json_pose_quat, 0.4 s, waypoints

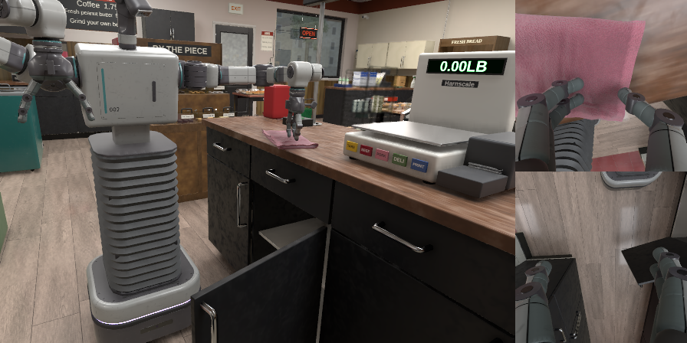R 489 -251 1059, 0 0 -100, 0 100 0, 126, tips 0 -75 146, 12 74 147, -12 74 147. L 438 531 946, -1 0 -100, 94 -33 0, 44, tips 0 31 146, 12 -30 146, -12 -30 147. Camera 1464 -238 1185, -82 49 -30, 50 86 3
{"right": {"position": [0.489, -0.251, 1.059], "rotation": [0.001, 0.000, -1.000, 0.001], "gripper": 0.126, "thumb": [0.000, -0.075, 0.146], "index": [0.012, 0.074, 0.147], "middle": [-0.012, 0.074, 0.147]}, "left": {"position": [0.438, 0.531, 0.946], "rotation": [0.001, -0.816, -0.577, 0.002], "gripper": 0.044, "thumb": [0.000, 0.031, 0.146], "index": [0.012, -0.030, 0.146], "middle": [-0.012, -0.030, 0.147]}}

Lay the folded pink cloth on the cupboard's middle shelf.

{"left": {"position": [0.436, 0.531, 0.922], "rotation": [0.001, -0.817, -0.576, -0.001]}}
